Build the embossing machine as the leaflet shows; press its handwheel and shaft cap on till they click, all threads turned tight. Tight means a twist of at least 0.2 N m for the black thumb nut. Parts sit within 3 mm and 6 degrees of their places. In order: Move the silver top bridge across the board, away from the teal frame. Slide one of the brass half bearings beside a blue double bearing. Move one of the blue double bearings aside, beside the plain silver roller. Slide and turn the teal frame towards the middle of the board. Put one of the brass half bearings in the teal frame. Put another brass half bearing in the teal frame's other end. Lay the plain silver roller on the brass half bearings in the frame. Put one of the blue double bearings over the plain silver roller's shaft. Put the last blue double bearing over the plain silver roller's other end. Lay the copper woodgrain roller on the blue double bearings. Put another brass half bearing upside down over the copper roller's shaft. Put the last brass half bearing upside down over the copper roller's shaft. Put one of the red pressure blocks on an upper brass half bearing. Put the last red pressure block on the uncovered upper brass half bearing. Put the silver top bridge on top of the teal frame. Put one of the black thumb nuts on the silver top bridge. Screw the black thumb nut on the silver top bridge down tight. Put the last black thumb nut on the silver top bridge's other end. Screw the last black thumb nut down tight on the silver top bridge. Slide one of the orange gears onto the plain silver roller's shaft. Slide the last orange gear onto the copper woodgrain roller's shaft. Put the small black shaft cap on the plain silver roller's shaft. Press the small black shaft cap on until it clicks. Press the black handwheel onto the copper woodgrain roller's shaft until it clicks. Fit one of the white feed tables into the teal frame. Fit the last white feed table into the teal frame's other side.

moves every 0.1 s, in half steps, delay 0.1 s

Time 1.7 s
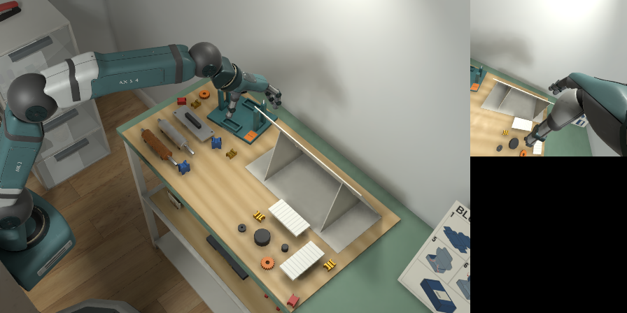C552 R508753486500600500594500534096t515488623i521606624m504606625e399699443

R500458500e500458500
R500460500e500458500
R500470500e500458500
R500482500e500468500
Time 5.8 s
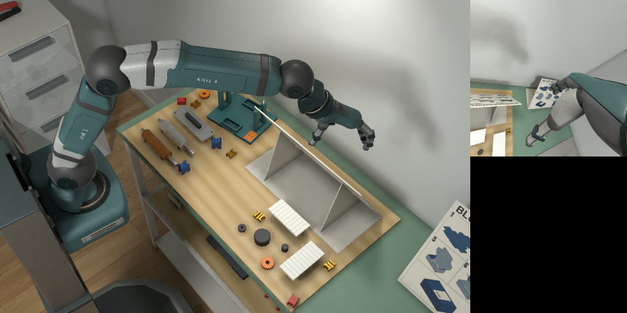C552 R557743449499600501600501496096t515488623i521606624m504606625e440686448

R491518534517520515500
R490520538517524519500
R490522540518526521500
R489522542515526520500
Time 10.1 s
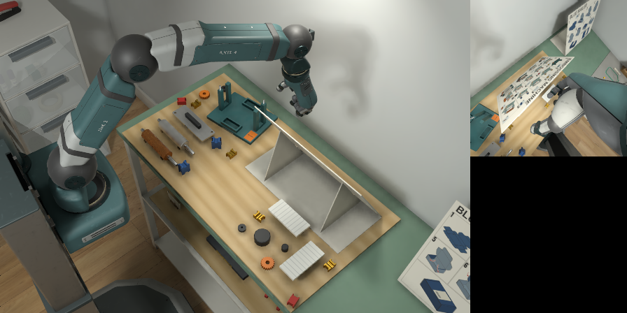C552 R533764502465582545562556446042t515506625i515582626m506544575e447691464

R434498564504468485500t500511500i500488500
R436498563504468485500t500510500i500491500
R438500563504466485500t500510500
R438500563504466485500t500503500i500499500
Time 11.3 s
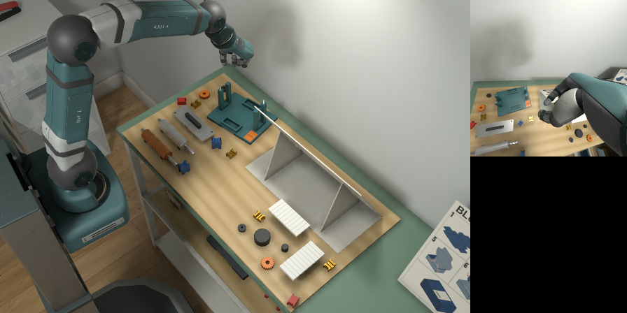C552 R494764539468591527595531509008t515530624i516562624m506544574e419680464

R449548547504476489500
R458568539505480491500
R463586535505482491500
R467596532503484493500
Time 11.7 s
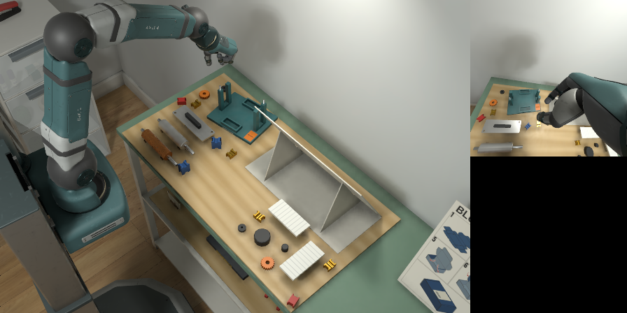C552 R484773549471593524594522527013t515527624i515566625m506544574e418680467

R466598530503484493500
R468598530505484493500
R468598530505486491500
R468598530505486493500
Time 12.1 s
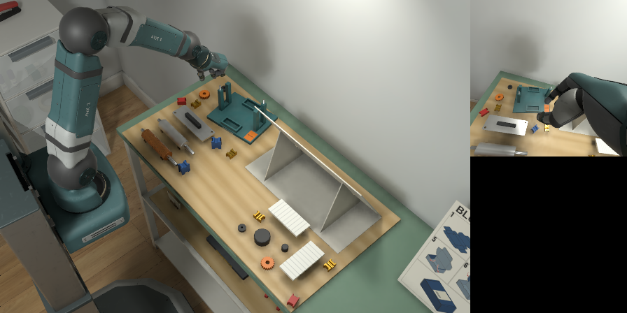C552 R477794555474594523591516539013t515527625i515566625m506544574e423684476

R468598528503486493500
R468598528503484491500
R468600528505484491500
R468600528505486493500
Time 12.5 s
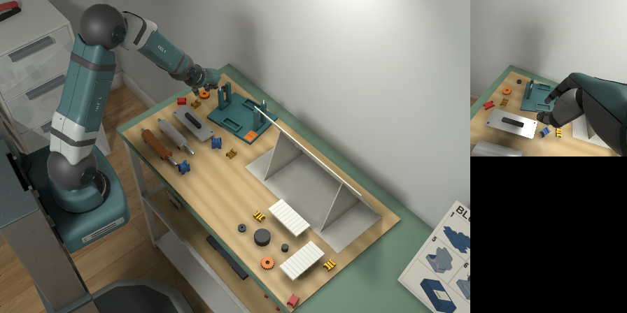C552 R471815561476595522587510549013t515527625i515566625m506544574e430692489

R470598527505486493500
R470594527505486493500
R472590527505488493500
R475576522505488493500
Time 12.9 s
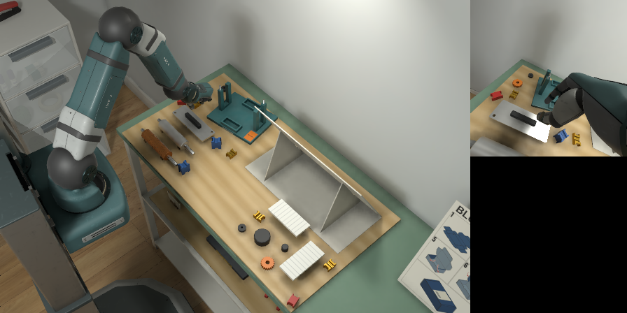C552 R465835567479595522581504558013t515527625i515566625m506544574e435705504

R481560517503490495500
R487534508
hold
hold
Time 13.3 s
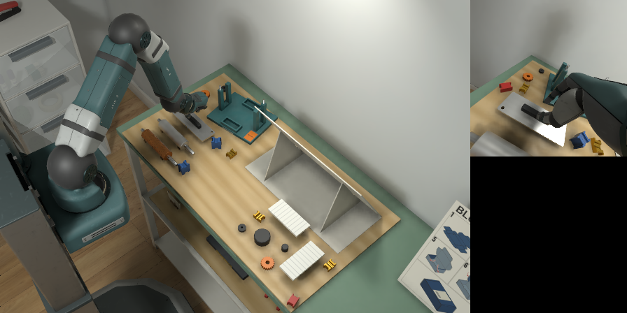C552 R461848571481595523577500563013t515527625i515566625m506544574e436716512

hold
hold
R500514502
R498528502
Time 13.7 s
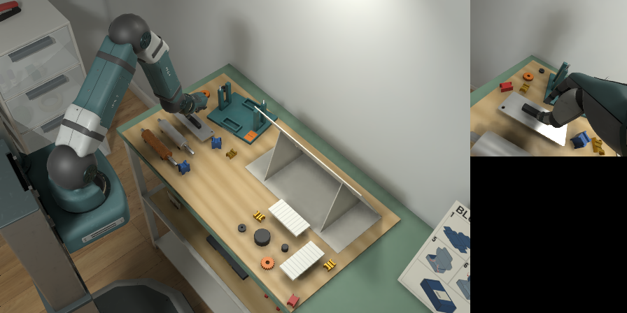C552 R461848571481595523578500563013t515527625i515566625m506544574e436716512

R496536503500498500500
R497536505
R499532504
R498524502
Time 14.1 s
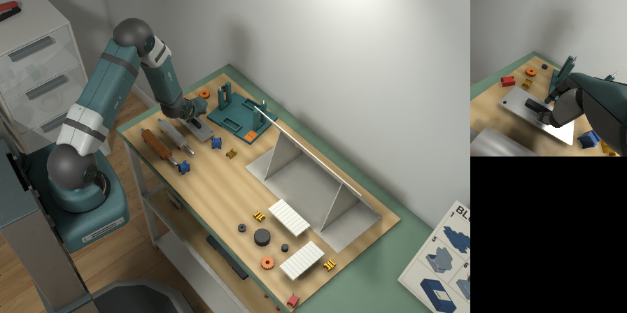C552 R460856572481595523577500564013t515527625i515566625m506544574e437722515

R498514500
hold
hold
Rt500507500i500495500
hold
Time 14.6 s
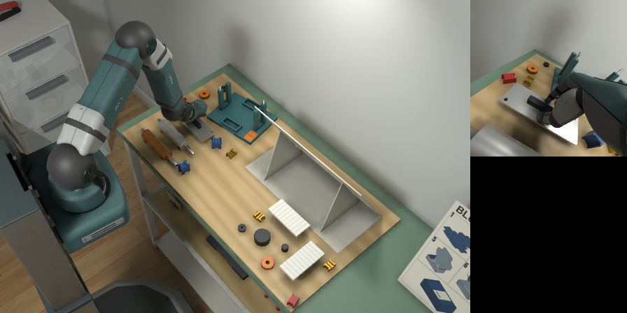C552 R460859572481595523577500564013t515527625i515566625m506544574e438725517

Rt500506500i500495500
Rt500505500i501494500
Rt500500499i501495500
Rt500502499i500498499
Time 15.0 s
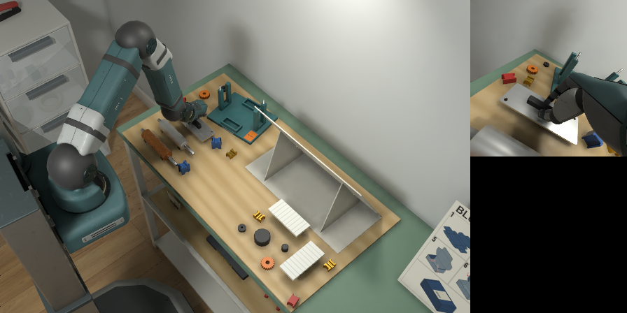C552 R460858572481595523577500564004t515534625i515560626m506544574e438725517

Rt502514495i502488495m500500498
Rt503526490i504478490m500500497
Rt504533485i506471485m500500497
Rt504531486m500500497
Rm500500497
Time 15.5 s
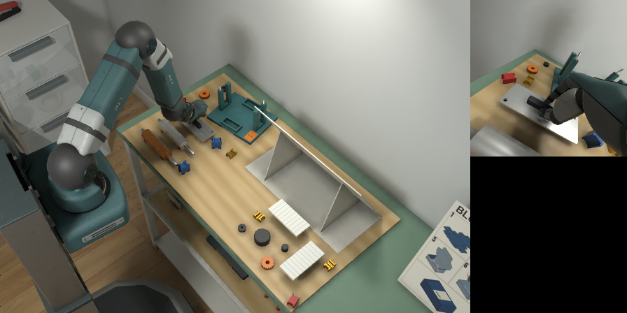C552 R460859572481595523577500564000t515536624i516558625m506544572e438725517

Rm500500497
Rm500500497
R500496500
R502484498m500500497
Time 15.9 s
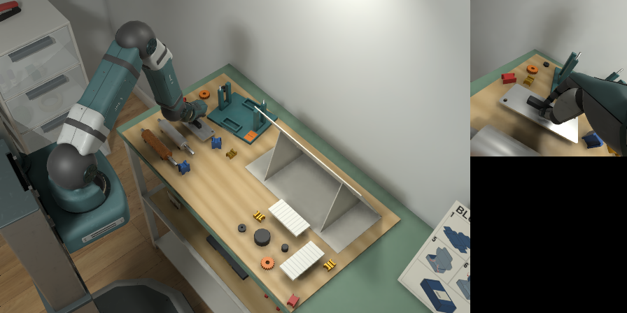C552 R460859572481595523577500564000t515536624i516558625m506544568e438725517

R503468493
R505448483500502500500m500500497
R510436472500504500500
R517434455500508500500m500501498
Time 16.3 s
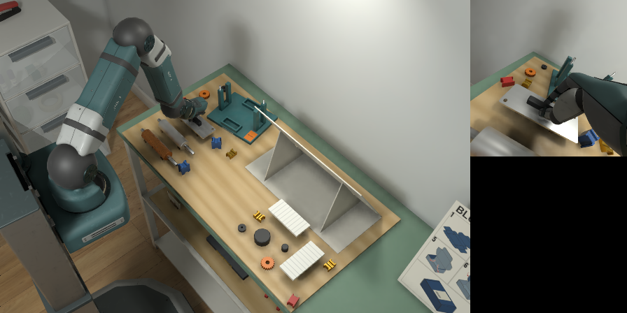C552 R460853570481595523577500563000t515536624i516558625m506544565e437719514

R524440439500512500500
R528458422500514500500
R532476412500518500500
R537490403500520500500
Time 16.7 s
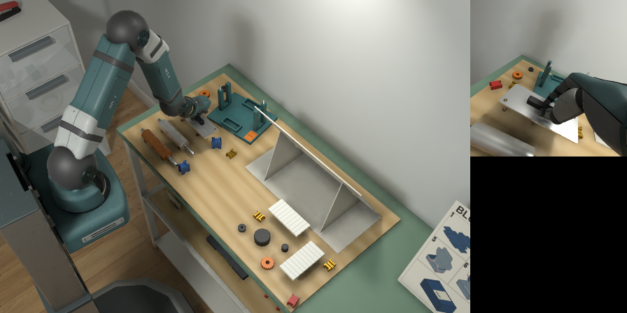C552 R465841558483595525582500557001t515536624i516558625m507545563e437708504

R538496398500522500500
R539498396498524500500
R539498396498524500500
R539500394500526500500
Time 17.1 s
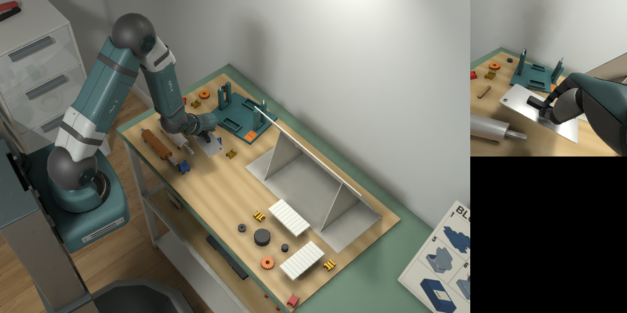C552 R472839538487595527590500543001t515536624i516558625m507545563e443704495

R539502394500528500500
R539504396500528500500
R538510400498526500500
R536528409498526500500
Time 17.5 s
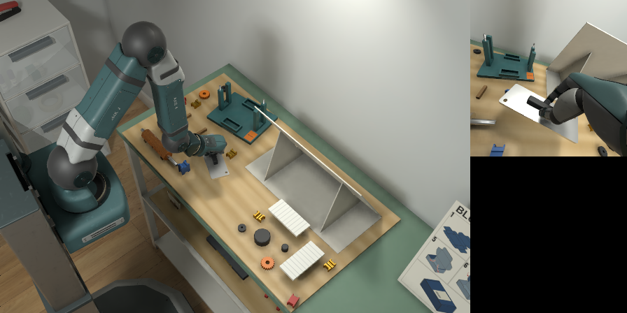C552 R479839517492595530597500525001t515536624i516558625m507545563e450703486

R532546422500522500500
R524562437500518500500
R518570452500514500500
R513566467500508498500
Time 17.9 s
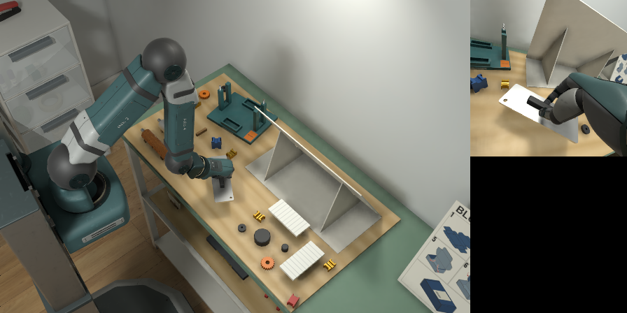C552 R485848501497595530600500509001t515536624i516558625m507545563e462711481

R507556479500506498500
R504540487
R503526493
hold
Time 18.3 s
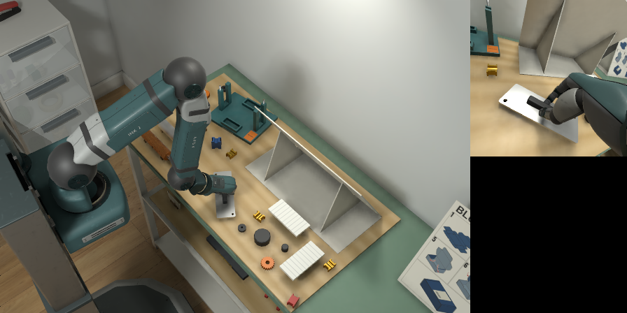C552 R487860496499595530600500504001t515536624i516558625m507545563e471724481

R500502498
hold
hold
R500502498508510501500t505529487i506472486m500500499
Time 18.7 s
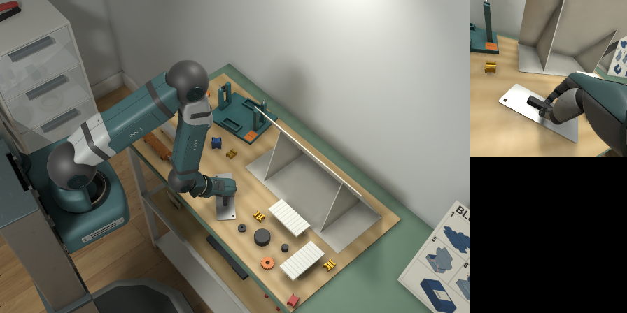C552 R487862496499595530600499504001t515536624i516558625m507545563e472726481

R500502498518520501500t505527488i505474487
R497502496522524500500t505526489i505475488
R497504496524524498500t505525490i505476489
R497504494526524498500t505524490i504477489
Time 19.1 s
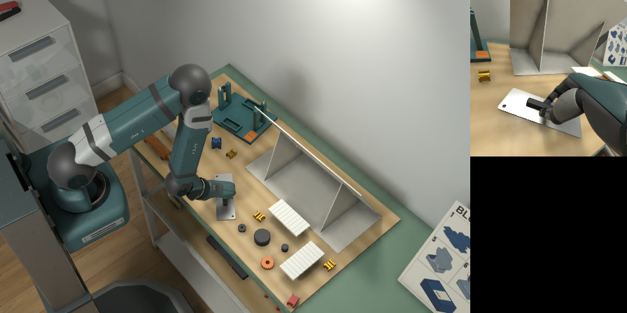C552 R487862496504591542600500491001t514536624i516558625m507545563e473728481

R497504494526524496500t506523491i504477490
R497506494528522495500
R497506496527520493500t507522492
R497506496529520491500
